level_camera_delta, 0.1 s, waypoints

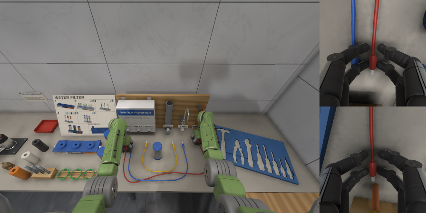R 271 812 472, 5 100 1, -98 5 -20, 15, tips 18 -15 146, 18 17 146, -18 16 146, -18 -16 146. L -226 812 417, 0 100 0, -100 0 -4, 12, tips 19 15 146, 18 -13 147, -18 -14 147, -18 15 147. Base. Camera 827, 0 71 71, 100 0 0

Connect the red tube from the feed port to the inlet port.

R500501500499500501494t500504501i500497500m500496501r500504500 L500501500500500500492t500496500i500505500m500499500r500499500 B501500500
